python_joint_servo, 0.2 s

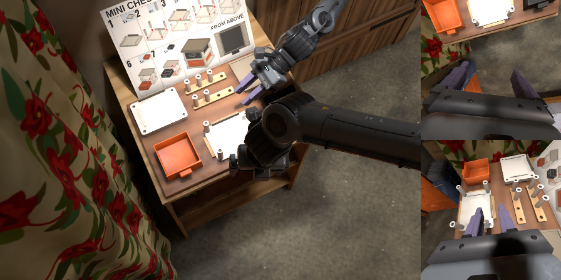R joints -21 39 -14 122 3 -44 -143, 464 -288 876, 80 2 -60, 3 -100 0, 34. L joints 107 -3 -125 71 -52 29 -125, 560 -40 996, 1 -13 -99, -91 41 -7, 94. Torso joints 615. Base. Camera 739 232 1887, -12 -39 -91, -90 43 -7
right.servo_j([-0.358, 0.679, -0.244, 2.127, 0.059, -0.763, -2.489])
right.gripper.move(0.034)
left.servo_j([1.872, -0.049, -2.190, 1.235, -0.906, 0.500, -2.183])
left.gripper.move(0.094)
torso.move(0.615)
base.move(0.000, 0.000, 0.000)

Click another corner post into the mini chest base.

right.servo_j([-0.385, 0.728, -0.147, 2.081, -0.004, -0.726, -2.376])
left.servo_j([1.871, -0.049, -2.191, 1.234, -0.906, 0.500, -2.183])
